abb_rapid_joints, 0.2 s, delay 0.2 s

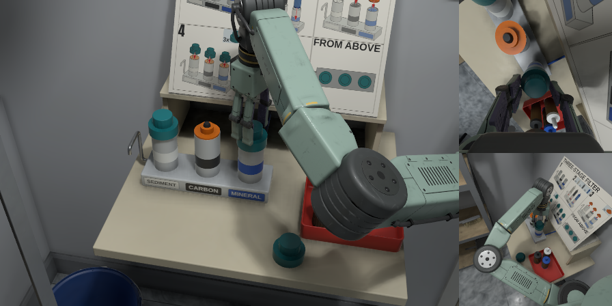R joints -60 108 68 106 65 105 143, 656 21 166, 0 0 -100, -28 -96 0, 53. Torso joints 558. Base. Camera 398 799 791, 28 -71 -65, -93 -38 1
MoveAbsJ [-60.0,108.3,67.5,105.8,65.4,105.1,143.2], vmax, fine, tool0;
g_MoveTo 53.4;
Set_torso [558.3];
Set_base [0.0,0.0,0.0];

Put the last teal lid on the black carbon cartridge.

MoveAbsJ [-59.8,109.1,66.9,104.9,64.7,105.8,142.9], vmax, fine, tool0;
g_MoveTo 55.3;
Set_base [-0.2,0.0,0.0];
